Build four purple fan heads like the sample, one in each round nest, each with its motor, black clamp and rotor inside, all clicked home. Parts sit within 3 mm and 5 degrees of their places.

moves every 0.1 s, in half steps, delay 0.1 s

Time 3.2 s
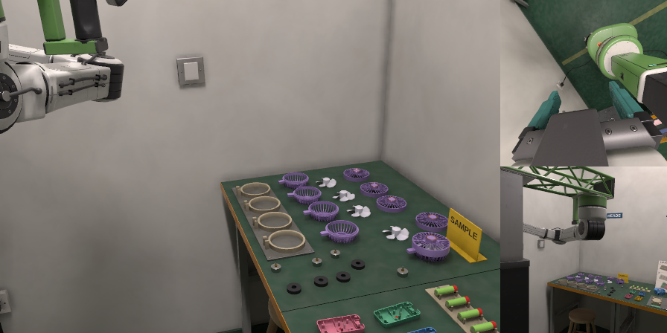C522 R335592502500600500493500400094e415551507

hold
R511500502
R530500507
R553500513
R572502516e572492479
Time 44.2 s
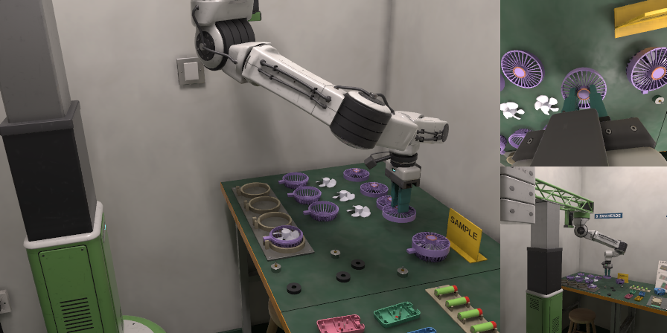C522 R589654533501600500523500403024e548570466

R386486477e446494445
R384488478e444494449
R384490478e443494451
R384494478e441496455
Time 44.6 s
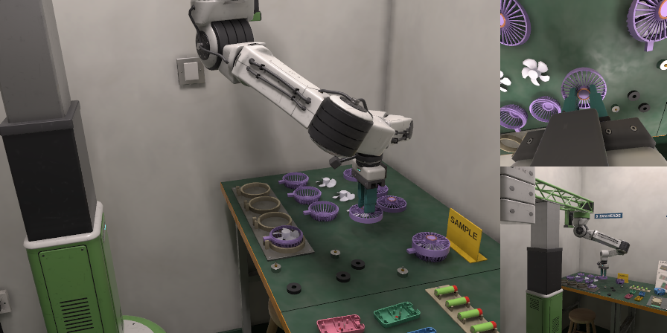C522 R566651529501600500523500403024e536569455

R384494478e440498460
R384496478e439496462
R386498477e437496464
R386500477e435496467
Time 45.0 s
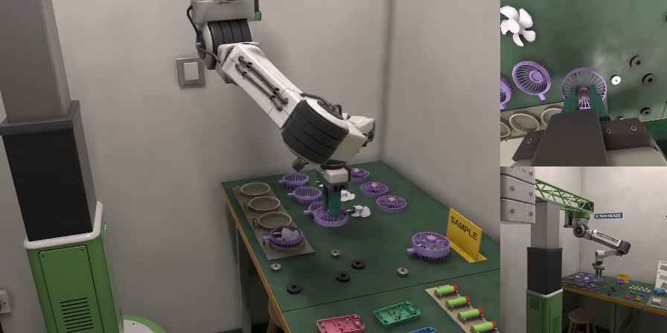C522 R542650524501600500523500403024e522568446

R388502477e434498471
R403504480e441498476
R422508485e450500482
R447510489e466502490
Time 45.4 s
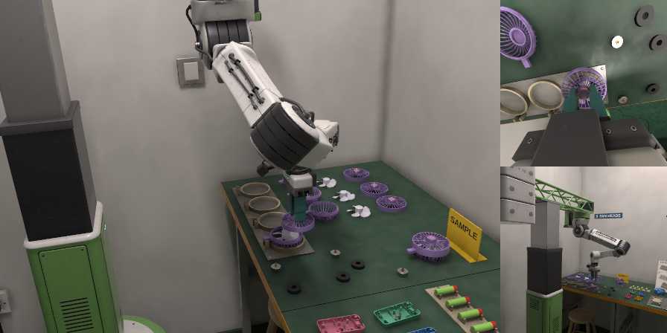C522 R521651520501600500523500403024e510568441

R468512493e481504495
R485508497e492502499
Re498500500
hold
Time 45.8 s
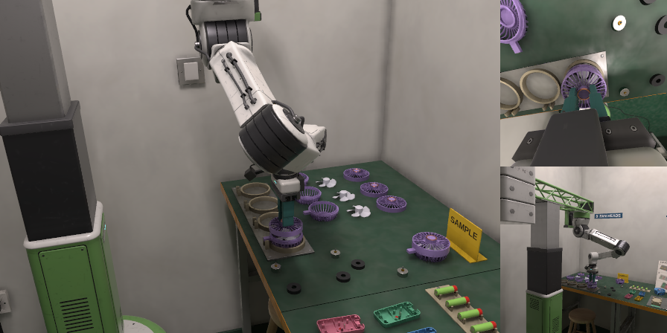C522 R517653519500600500523500403024e507568441

hold
R500508500
R500516500
R502518500
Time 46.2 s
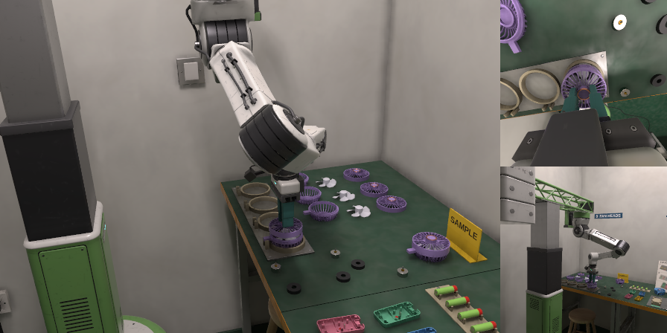C522 R517655519500600500523500403024e507569441

R502516500
R500516500e496510503
R498516500e496510503
R500520500e496512503
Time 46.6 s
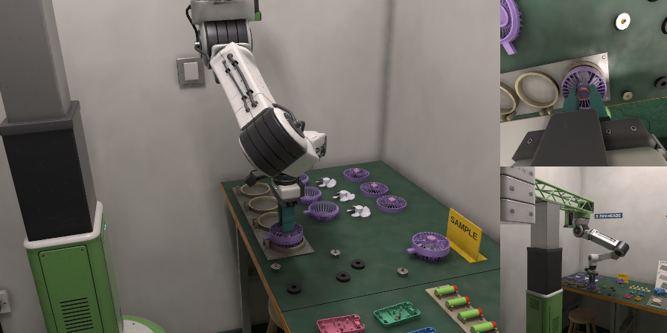C522 R517657519501600500523500403024e507570441

R500526500500500502500e497514505
R500528500
hold
hold
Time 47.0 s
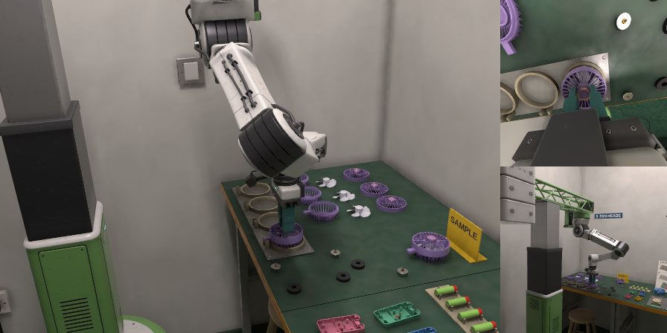C522 R517657519500600500523500403024e507570441

R500514500
R500502500500500500510
R500500500
R500500500
hold
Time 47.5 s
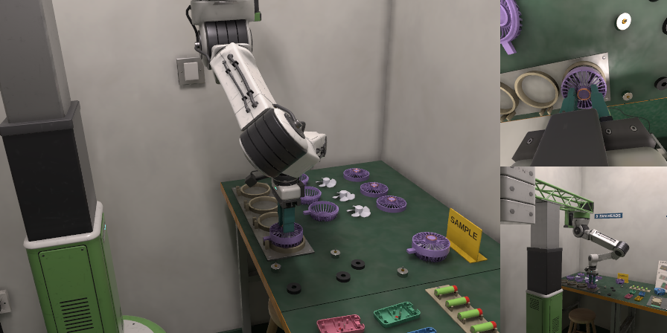C522 R517657519500600500523500403034e507570441

hold
hold
R502482502
R505466507500500500540e508492499
R519462525500500500540e524508510
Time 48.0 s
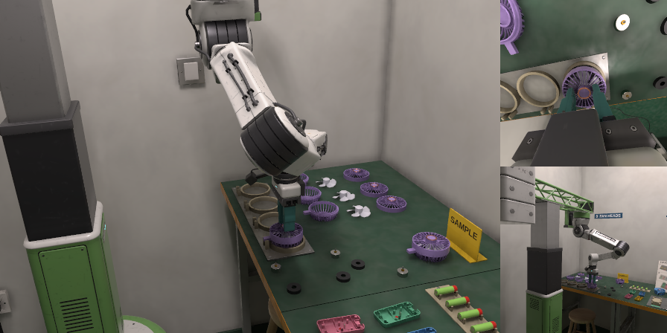C522 R518655519500600500523500403034e508569441

R536470544500498500540e550528528
R552482564500498500540e571546546
R560496575500498500540e580556561
R563510580500500500539e577558570
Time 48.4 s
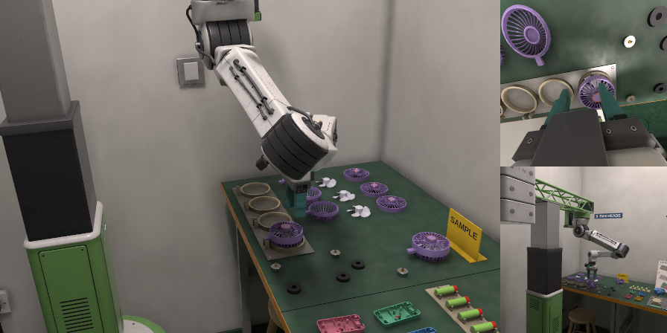C522 R528650532500600500524500403064e521577450

R563518580500500500500e570554573
R562524578500498500500e562548574
R560526575e555542572
R552526564e544534563
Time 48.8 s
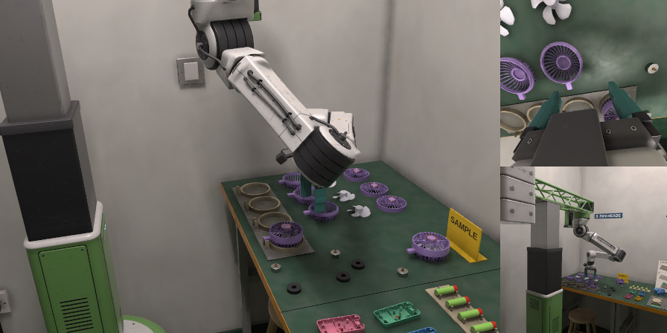C522 R539654546499600500525500403094e532585462

R540524552e531524549
R528520534e518516533
R518516519e507510519
R508508509
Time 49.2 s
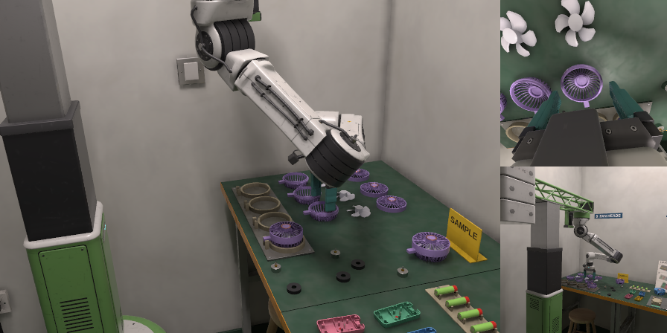C522 R547658555499600500525500403094e539591473

hold
R500500500
R500500500
R500500500500498500500
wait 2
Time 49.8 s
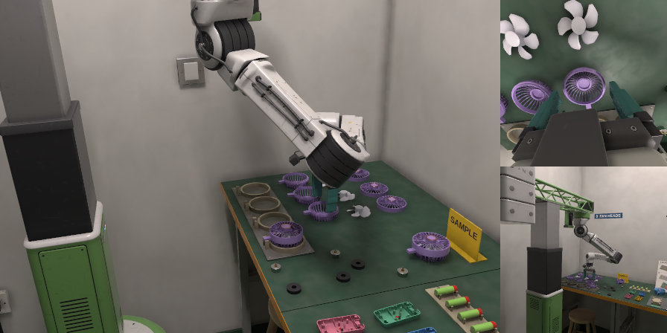C522 R547659556500600500525500403094e540592474

R498512498
R498524498500498500500
R498526500
R500522500
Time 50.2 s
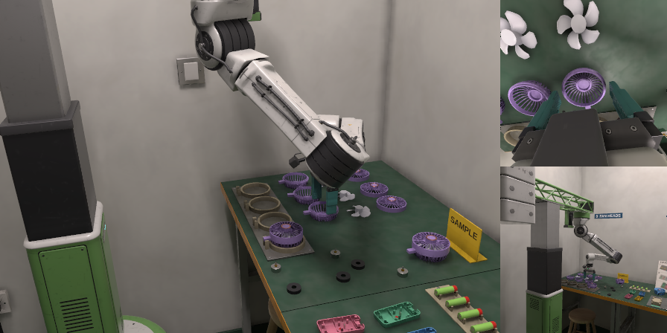C522 R547662556500600500526500404094e540592474

R500514500
R500508500
hold
hold
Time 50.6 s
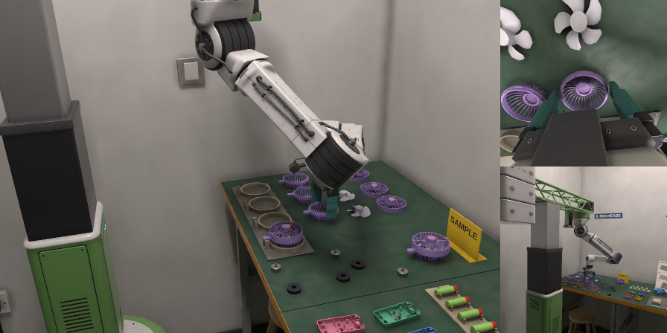C522 R547665556500600500527500404094e539593475

R500498500500498500490
hold
R500500500
Re494506499
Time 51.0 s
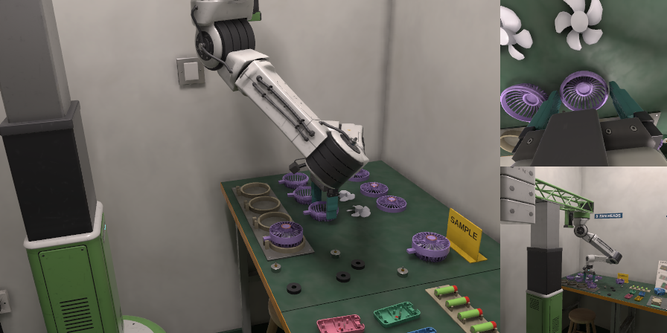C522 R547665556500600500528500404092e540593475

hold
hold
R500500500500500500496
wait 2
R496484499
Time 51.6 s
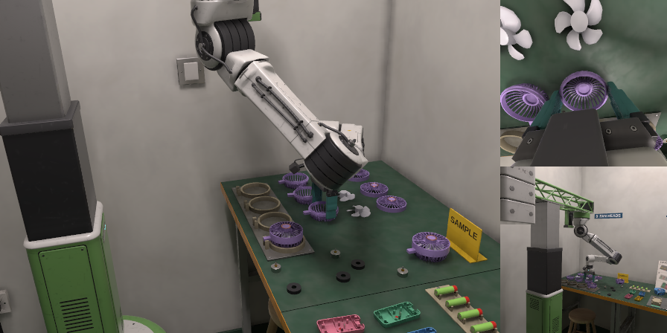C522 R547665556500600500527500404087e539593475

R487468496
R468458491500502500500
R447460485e484496478
R425468479500502500500e473502474
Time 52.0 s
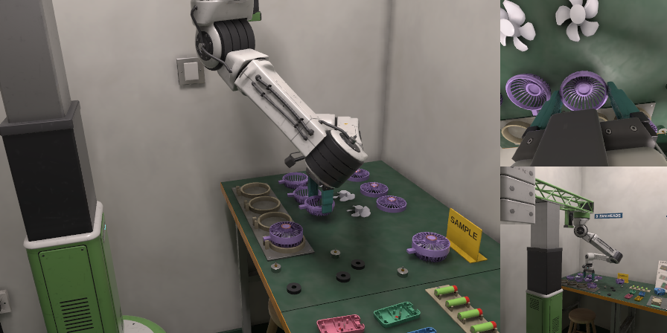C522 R541658554500600500527500404087e538591472

R410480475500502500500e467504473
R404492472500502500500e467504475
R404502474500504500500e466508478
R417508476e471508483
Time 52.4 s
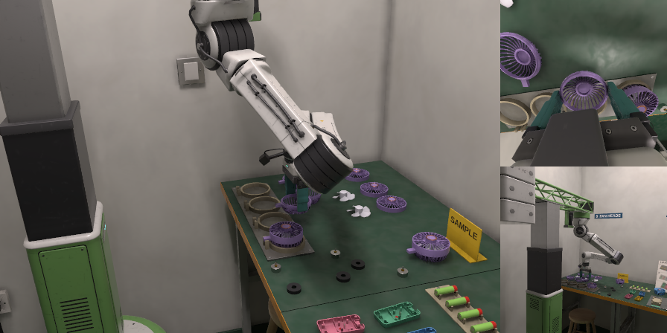C522 R522656549501600501525500403087e531592466

R434510481e476506488
R455512488e483504493
R472512493
R487508496
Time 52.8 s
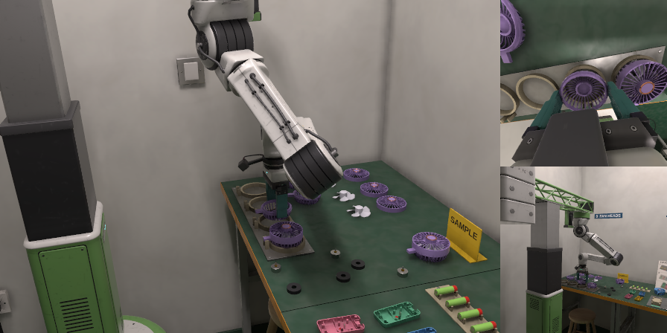C522 R512658546501600500524500403087e527593464

hold
hold
R500512500
R498522498
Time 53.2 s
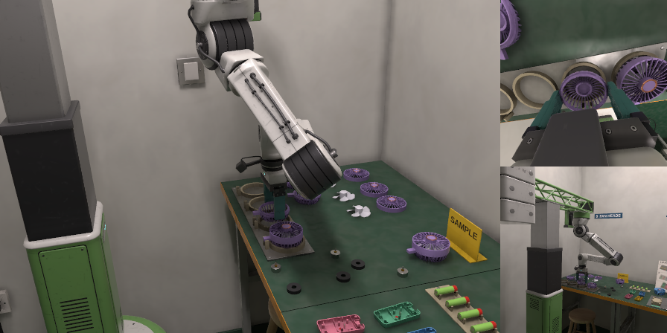C522 R511659546500600500524500403087e527593464

R498522500500502500500
R500516500
R500512500e494506499
R500508500e494504499
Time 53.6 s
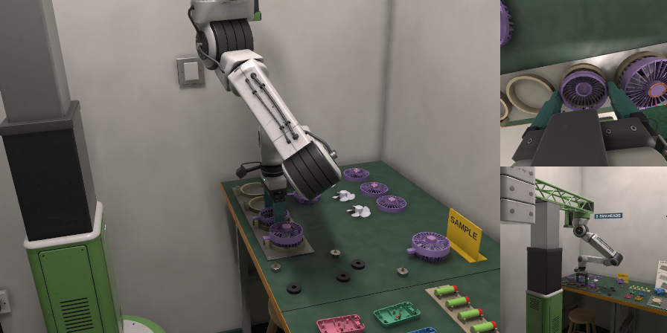C522 R511663546500600500523500403087e527594465

R500504500
hold
hold
R500500500500500500510
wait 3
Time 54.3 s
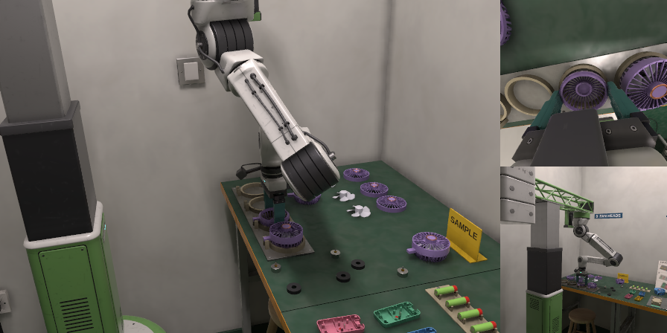C522 R511664546500600500523500403087e526594464

hold
hold
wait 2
R500480500
R501460496500500500460e505490493
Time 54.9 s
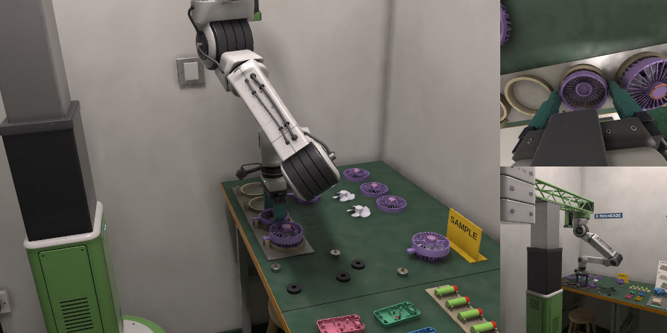C522 R511663546500600500523500403094e526594464

R506448477500500500460e500472476
R512446455500500500460e494446452
R516452426e481412428
R516464406500500500460e464386413
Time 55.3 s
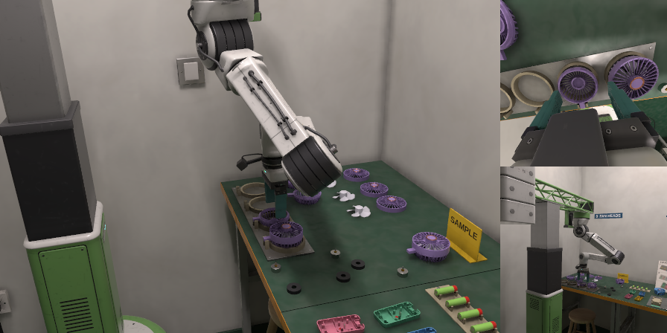C522 R512653540500600501524500403080e525583455

R512478394500500500461e446372410
R507488391e434368422
R497498389e424372438
R489508390e404392450
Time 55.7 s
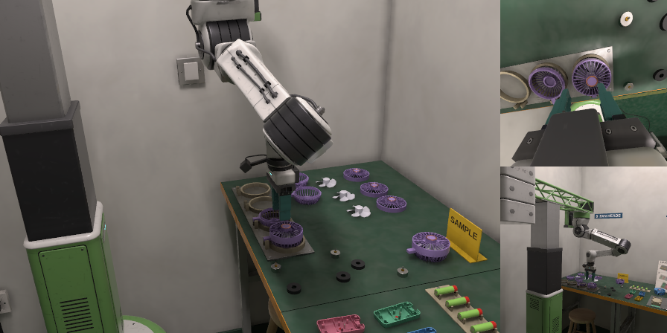C522 R514649520500600500524500403048e516563442

R481522394e369430462
R477536401500502502500e353466475
R478544423e371502492
R483548448e401524501
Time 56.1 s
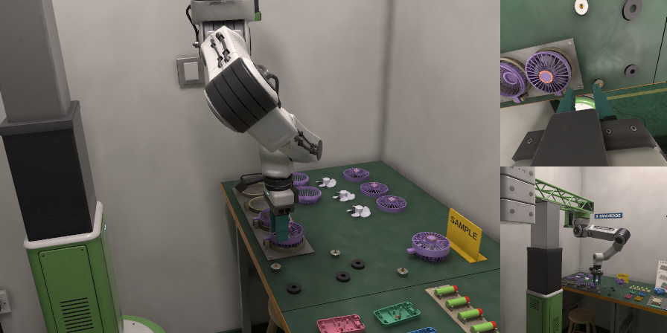C522 R510654496500600500523501403036e484547433

R489542473e446530505
R496530489e481524505
R499516496
hold
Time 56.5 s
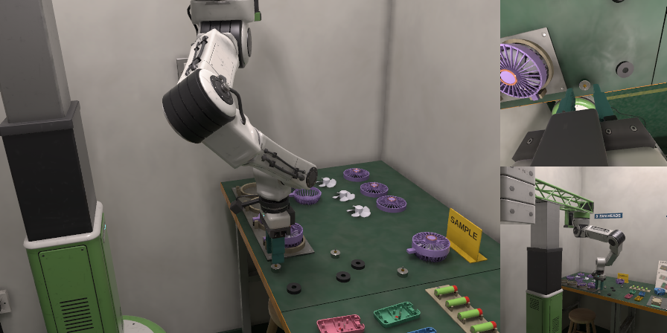C522 R509661491500600501523501403036e477551434

hold
hold
hold
R502512500
R502524500
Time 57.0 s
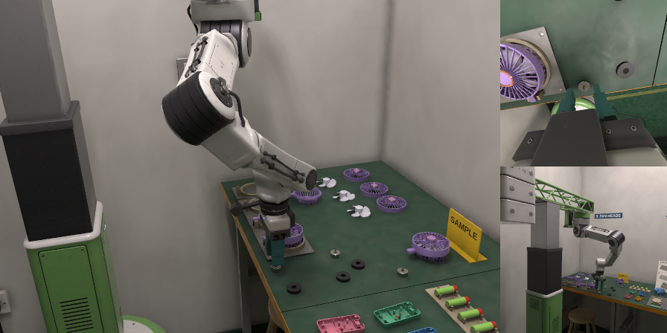C522 R508662491500600500523500403036e477551434

R502528500e497526505
R500522500500500498483e489526508
R500514500e489518506
R500506500e490510504
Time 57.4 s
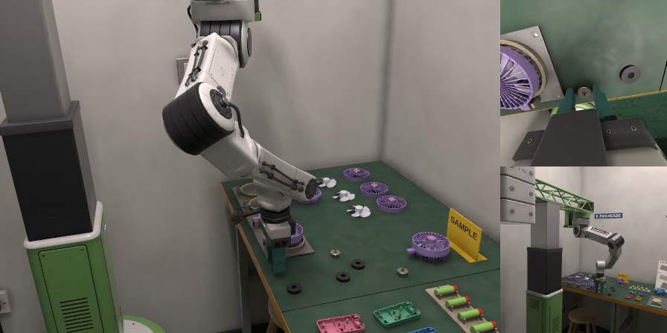C522 R509668491500600500523500403036e476557435

hold
hold
R500500500
hold
R500500500500500500495
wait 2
R500482502
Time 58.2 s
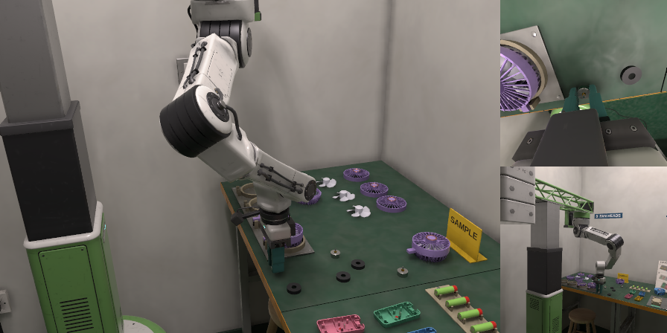C522 R509668491500600500523500403023e475557435

R501462508
R508446521
R513440538e516490497
R519440562e531520505
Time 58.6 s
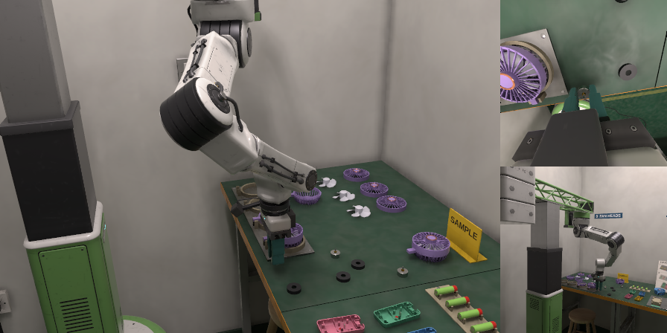C522 R510660494501600500523500403023e477553434

R521448584e548552510
R519462596e565582521
R514476603e573604534
R508488606e576616550
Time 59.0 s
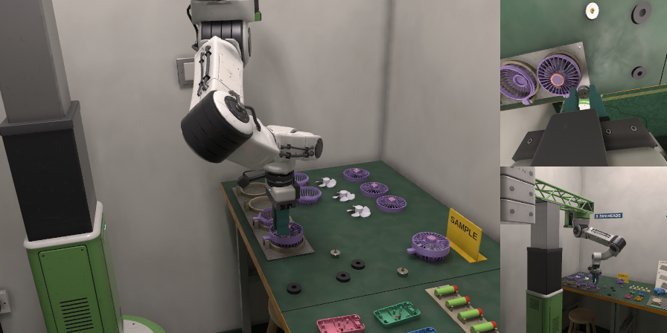C522 R514650511500600500523500403023e489568438

R501498608e573622566
R492510607e565622580
R486518604e572606587
R483524586e583570579
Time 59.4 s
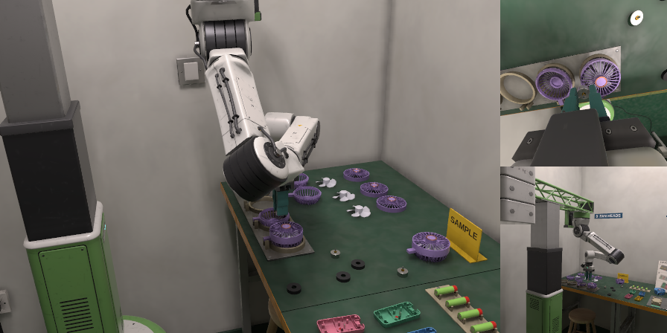C522 R514651534500600500523500403023e505593453

R483528564e582538563
R488528539e558516541
R493524519e534504520
R497512507e514498508
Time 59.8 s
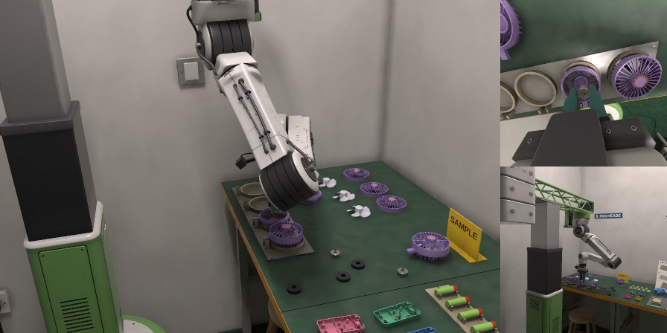C522 R511656545500600500523500403023e517598463

hold
R500500500
hold
hold
R500514500
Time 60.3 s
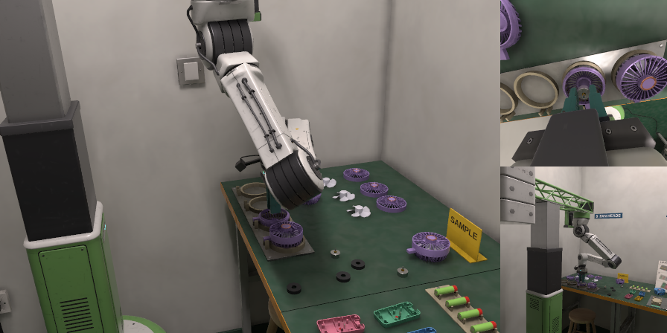C522 R510658546500600500523500403023e518598463

R500530500
R500532498e496502501
R500522498e492502501
R500516500
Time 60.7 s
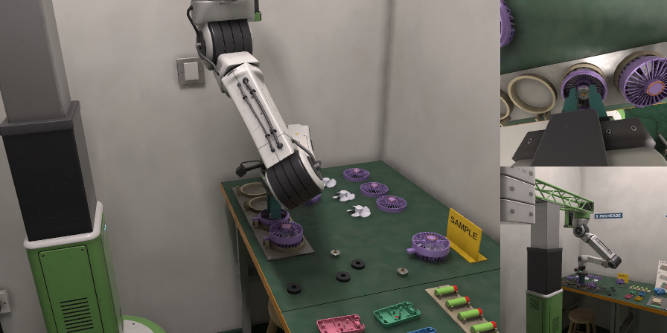C522 R510663546500600500523500403023e517598463

R500514500
R500512500
R500508500
R500506500
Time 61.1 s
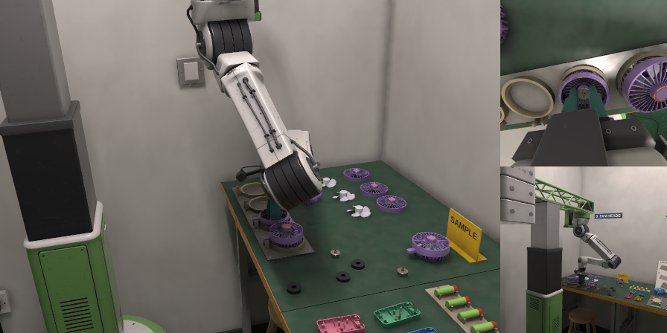C522 R510666546500600500523500403023e517598463

hold
hold
R500500500498500502510
R500500500498500502508
R500500500500500500500
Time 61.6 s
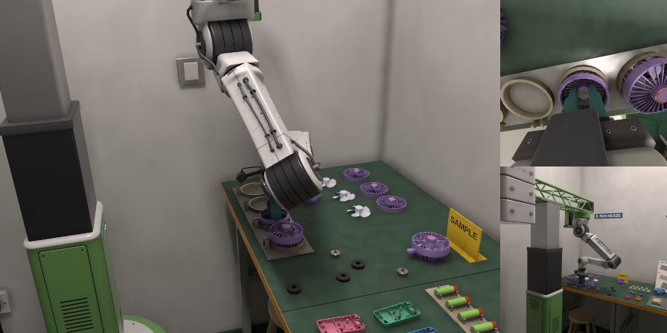C522 R510666546500600500523500403023e518598463

hold
hold
hold
hold
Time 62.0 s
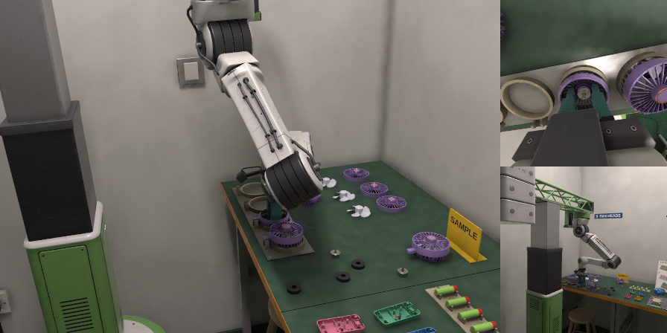C522 R511666546500600500523500403031e518598463

hold
R500480500e498500498
R500462498500500500512e499496496
R503444491e502488489
R507434481e517468481
